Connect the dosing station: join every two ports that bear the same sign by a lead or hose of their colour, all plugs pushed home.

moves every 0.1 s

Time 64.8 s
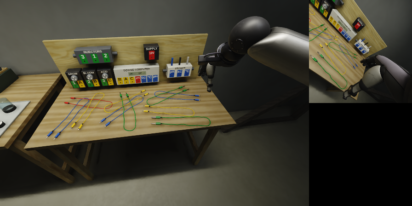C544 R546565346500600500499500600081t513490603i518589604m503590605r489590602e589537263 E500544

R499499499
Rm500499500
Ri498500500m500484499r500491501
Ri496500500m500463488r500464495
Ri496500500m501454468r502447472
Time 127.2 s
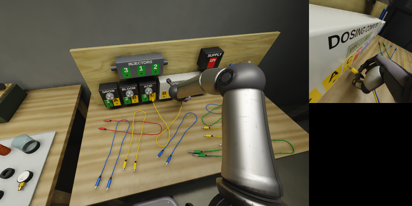C548 R538637381481590540596507528002t515528591i515547592m505538553r491537547e548547306 E488548

R497499505500500500500
R495499506
R495498506
R494498507
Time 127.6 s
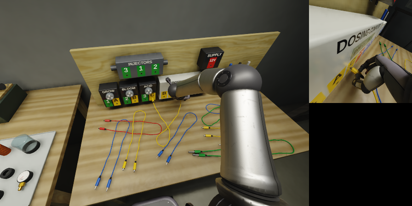C548 R537637383481590540596508528002t515528591i515547592m505538553r491537547e547548307 E488548

R493499507t501514491i503487491
R492499508t502517490i504485489
R493498509t503518488i504482487
R494497509t504520487i505480485
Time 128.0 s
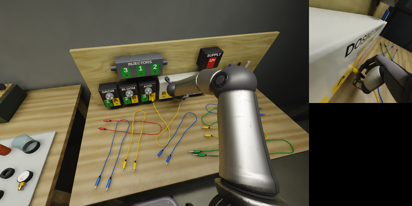C548 R536637386481590540596507528002t514528590i515548593m505538553r491537547e546550308 E488548

R495498507t504521486i505478483
R496499506t505522485i506477481
R495499506
R494500505t505522485
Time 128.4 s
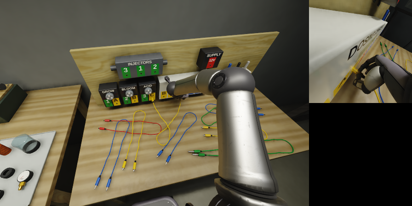C548 R536638387482590540596507528002t514529591i515548593m505538553r491537547e546550309 E488548

hold
hold
hold
R495499503
R496499501t504517489i504482487
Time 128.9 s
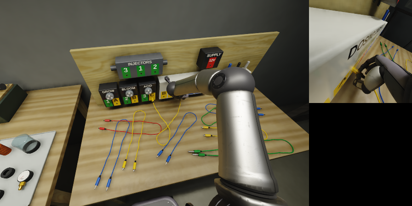C548 R536638386482590540596507528002t514529591i515548593m505538553r491537547e546550309 E488548

R498499499t501506497i501493497
R499499498t500499500i500501500
R499499497t500498500i500502500
R499498497t500496500i500503499
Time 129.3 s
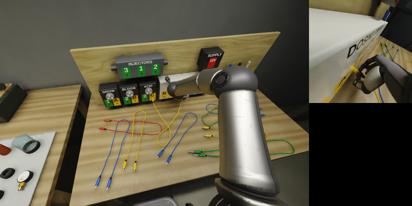C548 R537637385481590540596508528004t514528590i515550593m505538553r491537547e547549308 E488548

R501491493t500495500i500503499
R502482486501500500500i499505499m500499503r500499502
R506476473504500501500t500496500i499507499m500499506r500498505e509469483
R508477459507501502500i499505500m500499506r500498505
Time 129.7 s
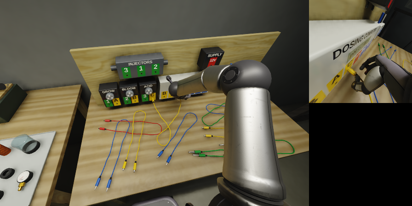C548 R538632380480588542595507529012t514523590i514557592m505537557r491535550e549544305 E488548

R511479445510501503500i500502500m500500505r500499505
R512480436512501503500m500500504r500499504
R512482438512501503500
R510485447510501503500t501500500
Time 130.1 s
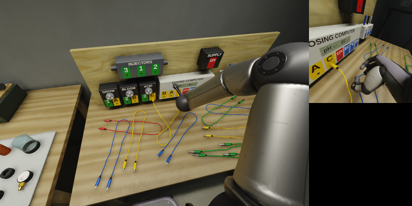C548 R542625361478581554596507529013t514522590i514558592m505537562r491534555e555531295 E488548

R506491466
R502495483503500501500
hold
R499499499
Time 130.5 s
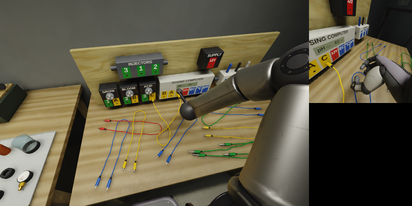C548 R544624355477579557596507529013t514522590i514558592m505537562r491534555e559528290 E488548

hold
hold
R497499499504494499500
R495499499509486498500
R492499499515478498500e526514499
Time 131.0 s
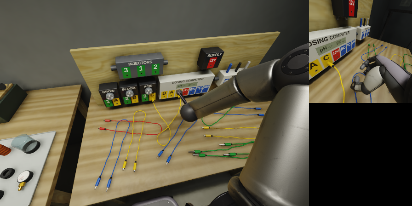C548 R543624355474577559594505534013t514522590i514558592m505537562r491534555e561529290 E488548

R489498499519472499500
R486498498521469500500
R483498497521466502500
R480498495519465503500
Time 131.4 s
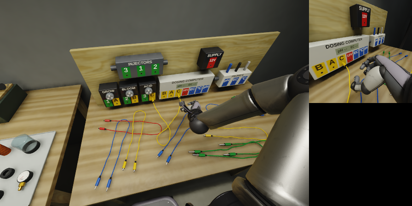C548 R538623355454563562577493563013t514522590i514558592m505537562r491534555e573536289 E488548

R478499494517464504500
R475499491515463505500
R471500489513462505500
R468501486511462504500
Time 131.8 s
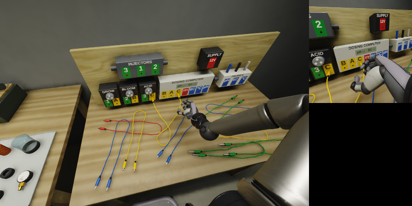C548 R531622352430551550550484585013t514522590i514558592m505537562r491534555e585546286 E488548

R464501483508461503500
R460502480505461502500e505516504
R457503477503460500500e492507514
R453504474501460497500
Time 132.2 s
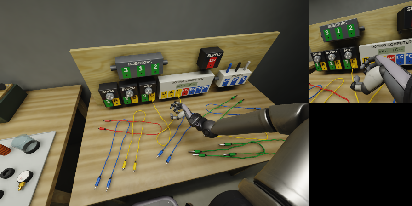C548 R516623345411544514504477597013t514522590i514558592m505537562r491534555e588552286 E488548

R451505472500460494500
R449505469500461491500
R448506467500462489500
R448506465501463487500
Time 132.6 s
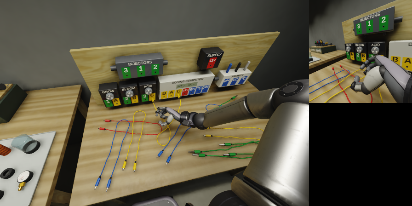C548 R500625333418551475459478589013t514522590i514558592m505537562r491534555e575548296 E488548

R449506465502463485500
R452506465504464484500e436481517
R453507465506465483500e435482511
R455507465509466483500
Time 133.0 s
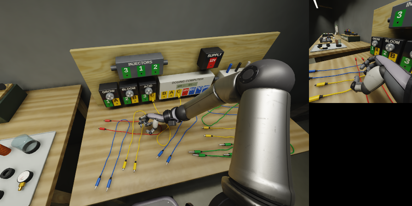C548 R485628321446565447423486562013t514522590i514558592m505537562r491534555e554541302 E488548

R457508464511466484500
R459510464512467485500
R462514464512469487500
R472521469509478491500
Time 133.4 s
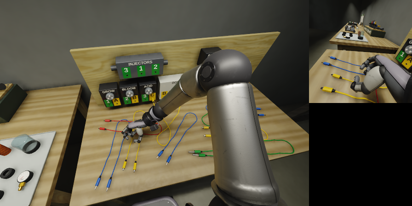C548 R472632309481579442404496527013t514522590i514558592m505537562r491534555e531537302 E488548

R483526475505487495500e475513504
R493521485e492513506
R497511492501498499500e499508505
Re500502501
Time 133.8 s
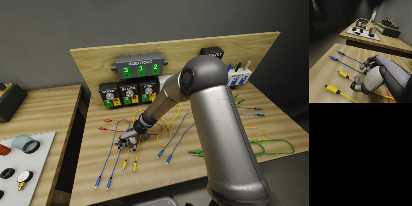C548 R468639302491583444401500515013t514522590i514558592m505537562r491534555e524540302 E488548

hold
hold
R500500500
hold
R500501498
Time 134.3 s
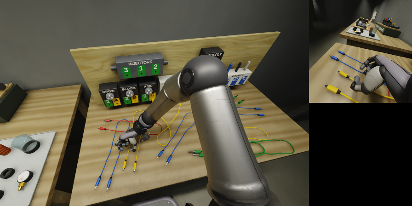C548 R468639302492583445401500515013t514522590i514558592m505537562r491534555e525540303 E488548

R497506489
R495513480500500501500
R494518474
R495520476
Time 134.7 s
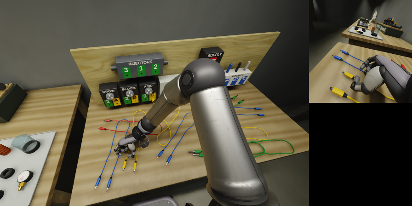C548 R467643296491583445401500515013t514522590i514558592m505537562r491534555e525543304 E488548

R496520481
R498519488
R499517493
R499514497
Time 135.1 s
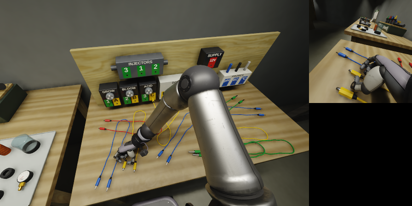C548 R466650292491583445401499515013t514522590i514558592m505537562r491534555e525548307 E488548

R499510499
hold
R500501499
Rt500504500i500496500
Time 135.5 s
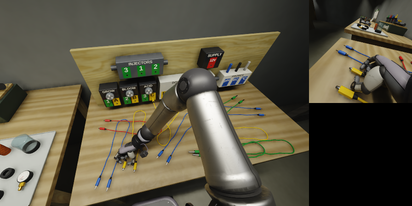C548 R466652292491583445401499515013t514522590i514558592m505537562r491534555e525551308 E488548

R500499499t500505500i500495500
Ri501495500
Ri501495500
Ri501495500
